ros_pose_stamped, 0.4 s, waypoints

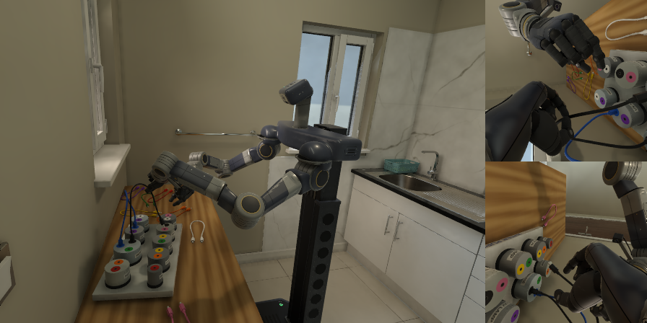R 562 -15 1043, 75 22 -62, -26 97 3, 18, tips 15 24 124, 15 71 125, 6 44 74, -10 40 66, -22 39 59. L 656 3 1100, 62 -36 -70, 49 87 -1, 0, tips 18 -40 107, 19 -53 109, 7 -45 63, -10 -43 56, -22 -42 51. Base. Camera 604 1044 1504, -28 -92 -26, -96 28 6
right_pose: {position: {x: 0.5617, y: -0.0153, z: 1.0433}, orientation: {x: -0.111, y: 0.894, z: 0.068, w: 0.429}}
right_gripper: {position: 0.0183}
right_thumb: {thumb_x: 0.0151, thumb_y: 0.0238, thumb_z: 0.1241}
right_index: {index_x: 0.0149, index_y: 0.0705, index_z: 0.1252}
right_middle: {middle_x: 0.0063, middle_y: 0.0437, middle_z: 0.0743}
right_ring: {ring_x: -0.0103, ring_y: 0.0400, ring_z: 0.0658}
right_little: {little_x: -0.0217, little_y: 0.0394, little_z: 0.0593}
left_pose: {position: {x: 0.6562, y: 0.0031, z: 1.1004}, orientation: {x: 0.233, y: 0.892, z: -0.105, w: 0.373}}
left_gripper: {position: 0.0000}
left_thumb: {thumb_x: 0.0175, thumb_y: -0.0398, thumb_z: 0.1069}
left_index: {index_x: 0.0189, index_y: -0.0535, index_z: 0.1086}
left_middle: {middle_x: 0.0068, middle_y: -0.0450, middle_z: 0.0628}
left_ring: {ring_x: -0.0102, ring_y: -0.0434, ring_z: 0.0556}
left_little: {little_x: -0.0219, little_y: -0.0418, little_z: 0.0507}
base: {forward: 0.0000, left: 0.0000, turn_left: 0.000}

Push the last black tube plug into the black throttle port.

right_pose: {position: {x: 0.5561, y: -0.0810, z: 1.0477}, orientation: {x: -0.165, y: 0.934, z: 0.112, w: 0.297}}
right_gripper: {position: 0.0181}
right_thumb: {thumb_x: 0.0148, thumb_y: 0.0232, thumb_z: 0.1241}
right_index: {index_x: 0.0144, index_y: 0.0706, index_z: 0.1251}
right_middle: {middle_x: 0.0063, middle_y: 0.0439, middle_z: 0.0745}
right_little: {little_x: -0.0214, little_y: 0.0396, little_z: 0.0589}
left_pose: {position: {x: 0.6650, y: -0.0491, z: 1.0927}, orientation: {x: 0.029, y: 0.934, z: -0.017, w: 0.355}}
left_gripper: {position: 0.0005}
left_thumb: {thumb_x: 0.0216, thumb_y: -0.0652, thumb_z: 0.0865}
left_index: {index_x: 0.0249, index_y: -0.0283, index_z: 0.0873}
left_middle: {middle_x: 0.0068, middle_y: -0.0450, middle_z: 0.0627}
left_ring: {ring_x: -0.0102, ring_y: -0.0430, ring_z: 0.0557}
left_little: {little_x: -0.0214, little_y: -0.0416, little_z: 0.0508}
base: {forward: 0.0000, left: -0.0001, turn_left: 0.000}
